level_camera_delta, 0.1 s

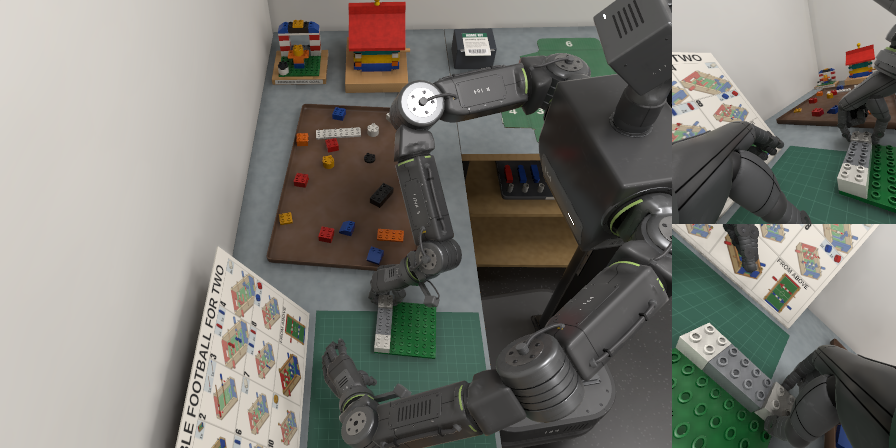R 59 1066 598, -1 100 0, -99 -1 12, 15, tips 11 19 104, 12 57 105, 5 38 52, -8 36 47, -18 35 43. L -8 1027 441, 20 81 55, 66 30 -69, 81, tips 13 10 103, 18 -89 104, 3 -90 105, -11 -90 102, -24 -88 86. Base. Camera 1093, -4 79 61, 100 5 0

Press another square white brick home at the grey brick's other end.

R500503500500500500485t507542479i509459475m500500500r500500500l500500500 L500500500500500500500t500500500i500500500 B500500500
